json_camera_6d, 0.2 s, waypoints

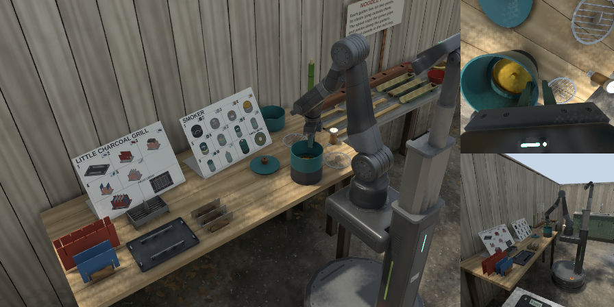R 364 -47 2010, 8 80 60, 41 -58 71, 20. Base. Camera 1331, -8 -80 -60
{"arm": {"position": [0.364, -0.047, 2.010], "rotation": [-0.910, -0.190, 0.368, 0.407, -0.575, 0.710], "gripper": 0.020}, "base": [0.000, 0.000, 0.000]}

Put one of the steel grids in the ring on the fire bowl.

{"arm": {"position": [0.377, -0.090, 1.982], "rotation": [-0.946, -0.130, 0.295, 0.313, -0.591, 0.743], "gripper": 0.031}, "base": [0.000, 0.000, 0.000]}
